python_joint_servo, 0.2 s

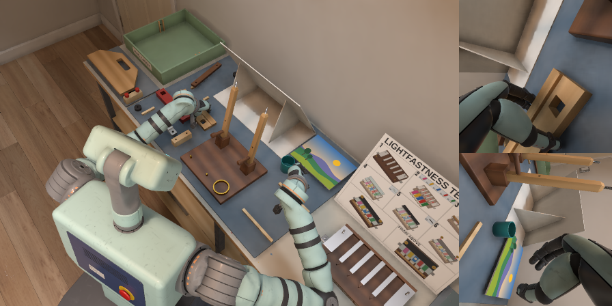R joints 32 54 -10 131 60 -93 19, 522 -267 163, 51 -39 -77, 70 71 11, 33, tips 13 17 104, 18 62 106, 3 62 105. L joints 50 25 -14 77 41 -87 21, 666 243 26, 10 32 -94, -94 33 1, 54, tips 16 -7 107, 20 -74 107, 3 -74 108. Torso joints 204. Base. Camera -150 -394 1192, 50 30 -81, 53 -85 1
right.servo_j([0.560, 0.942, -0.183, 2.281, 1.048, -1.615, 0.328])
right.gripper.move(0.033)
right.move_thumb(0.013, 0.017, 0.104)
right.move_index(0.018, 0.062, 0.106)
right.move_middle(0.003, 0.062, 0.105)
left.servo_j([0.875, 0.436, -0.238, 1.349, 0.715, -1.513, 0.364])
left.gripper.move(0.054)
left.move_thumb(0.016, -0.007, 0.107)
left.move_index(0.020, -0.074, 0.107)
left.move_middle(0.003, -0.074, 0.108)
torso.move(0.204)
base.move(0.000, 0.000, 0.000)

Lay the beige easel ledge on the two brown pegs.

right.servo_j([0.561, 0.942, -0.183, 2.280, 1.048, -1.615, 0.328])
right.move_thumb(0.013, 0.016, 0.105)
right.move_index(0.018, 0.063, 0.106)
left.servo_j([0.875, 0.436, -0.239, 1.346, 0.714, -1.510, 0.364])
left.gripper.move(0.039)
left.move_thumb(0.016, -0.044, 0.102)
left.move_index(0.020, -0.051, 0.105)
left.move_middle(0.002, -0.056, 0.105)
